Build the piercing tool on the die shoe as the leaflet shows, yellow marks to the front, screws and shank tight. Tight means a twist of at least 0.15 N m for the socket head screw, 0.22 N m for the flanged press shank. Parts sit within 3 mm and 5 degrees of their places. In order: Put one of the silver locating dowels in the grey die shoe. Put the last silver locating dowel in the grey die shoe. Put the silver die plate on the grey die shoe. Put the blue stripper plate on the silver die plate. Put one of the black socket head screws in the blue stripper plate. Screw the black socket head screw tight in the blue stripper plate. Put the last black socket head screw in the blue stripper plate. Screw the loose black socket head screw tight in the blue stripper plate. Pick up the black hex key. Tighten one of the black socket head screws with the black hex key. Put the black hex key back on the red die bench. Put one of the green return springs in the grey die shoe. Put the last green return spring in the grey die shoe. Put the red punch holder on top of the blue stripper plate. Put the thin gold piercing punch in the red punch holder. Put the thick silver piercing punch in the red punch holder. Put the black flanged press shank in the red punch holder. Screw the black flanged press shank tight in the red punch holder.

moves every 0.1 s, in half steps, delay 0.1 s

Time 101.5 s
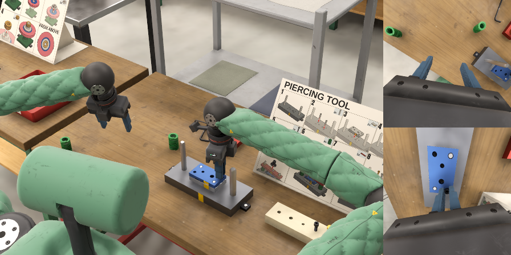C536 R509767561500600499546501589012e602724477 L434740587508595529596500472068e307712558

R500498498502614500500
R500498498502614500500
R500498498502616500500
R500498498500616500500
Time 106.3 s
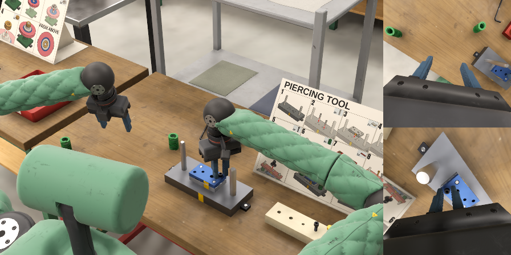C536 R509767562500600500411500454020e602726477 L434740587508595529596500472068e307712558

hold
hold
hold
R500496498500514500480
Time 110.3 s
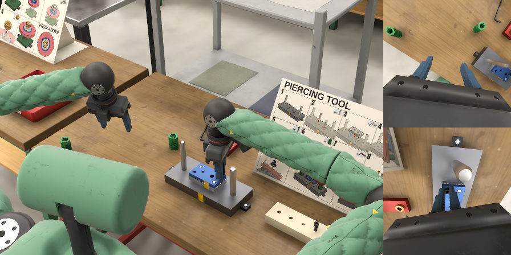C536 R509767561500600500465500406012e602723477 L434740587508595529596500472068e307712558

R500498498500390500500
R500498498500386500500e495502507
R500498498500388500500
R500496496502386500500
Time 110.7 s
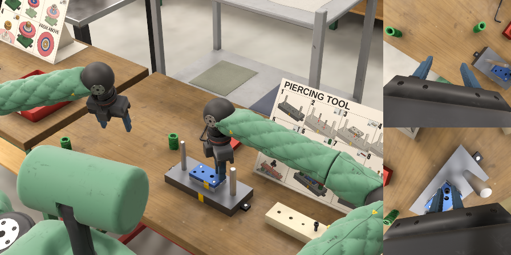C536 R509767562500600500535500406020e602723477 L434740587508595529596500472068e307712558

R500496496502388500500
R500496496500386500500
R500496498500386500500
R500498498500386500500
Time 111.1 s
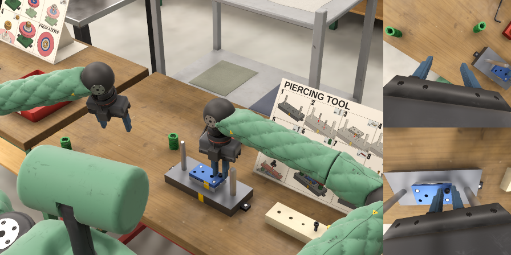C536 R509767561500600500592500462020e602724477 L434739587508595529596500472068e307712558

R500498498500386500500
R500498498500386500500
R500496498500388500500
R500496496500388500500
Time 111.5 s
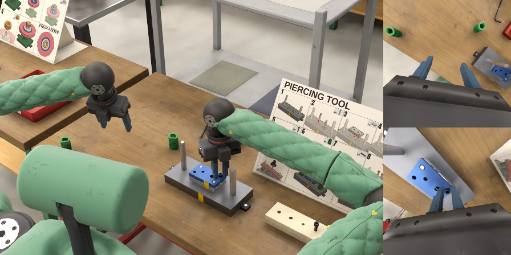C536 R509767562500600500590500543020e602724477 L434740587508595529596500472068e307712558

R500496496500386500500
R502498496500386500500e495502505
R500498498500386500500
R500498498500388500500
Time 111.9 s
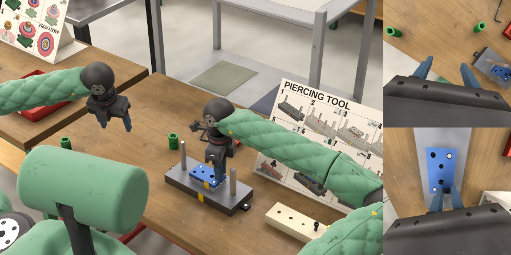C536 R509767561500600500530500595020e602724477 L434740587508595529596500472068e307712558

R500496498500390500500
R500496496500386500500
R500496496500388500500
R500498496500394500500
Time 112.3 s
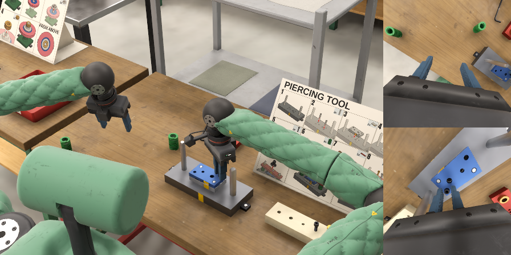C536 R509767562500600500451500587020e602725477 L434740587508595529596500472068e307712558

R500498498500434500500
R500498498500474500500
hold
hold
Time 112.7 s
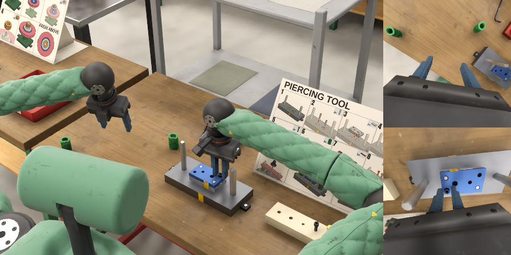C536 R509767562500600500415500552020e602725477 L434740587508595529596500472068e307712558

R500496496500516500480
R500496496500534500500
R500498498500564500500
R500498498500594500500e498500504
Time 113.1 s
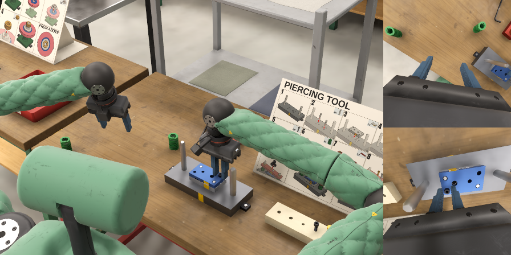C536 R509767561500600500421500561020e602725477 L434740587508595529596500472068e307712558

R500498498500608500500
R500498498500612500500
R500498498502610500500
R500498498502612500500
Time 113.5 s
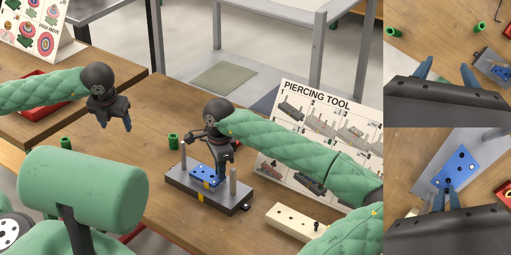C536 R509767561500600499482501598012e602724477 L434740587508595529596500472068e307712558

R500498498502612500500
R500498498502612500500e495500505
R500498498502612500500
R500498496502612500500
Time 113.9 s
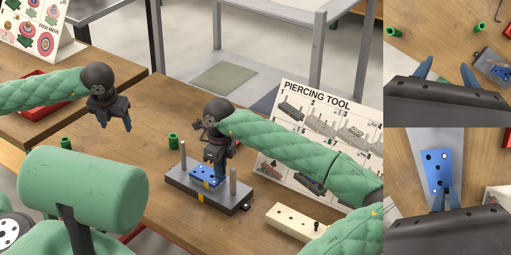C536 R509767562500600500559500581012e602724477 L434740587508595529596500472068e307712558

R500498496500610500500
R500498496500610500500
R500498496500612500500
R500498496500614500500e498500504
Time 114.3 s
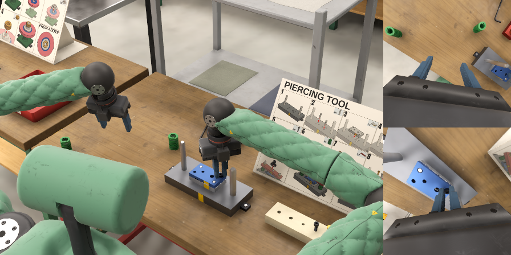C536 R509767562500600500599500513012e602724477 L434740587508595529596500472068e307712558

R500498496500610500500
R500498496500610500500
R499498496500612500500
R498498498500608500500
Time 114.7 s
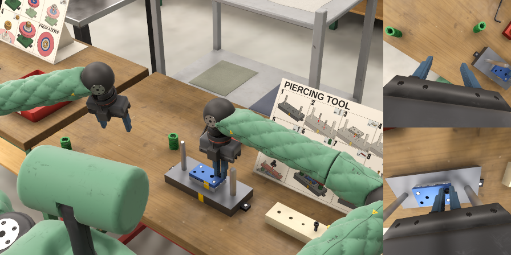C536 R509767562500600500577500437012e602723477 L434740587508595529596500472068e307712558

R500498498500588500500
R500498498502566500500
R500498498502558500500
R500498498500556500500e497502506
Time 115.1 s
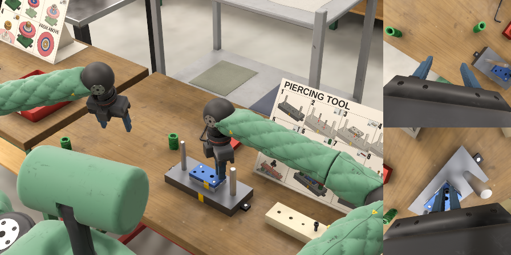C536 R509767561500600500523500403012e602723477 L434740587508595529596500472068e307712558

R500498498500554500500
R500498498500554500500
R500498498500554500500
R500498498502552500500
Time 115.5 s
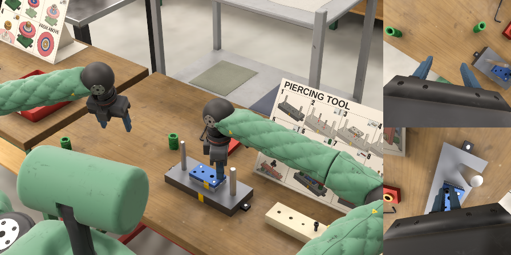C536 R509767561500600500484500401012e602723477 L434740587508595529596500472068e307712558

R500498498502534500500
hold
hold
hold
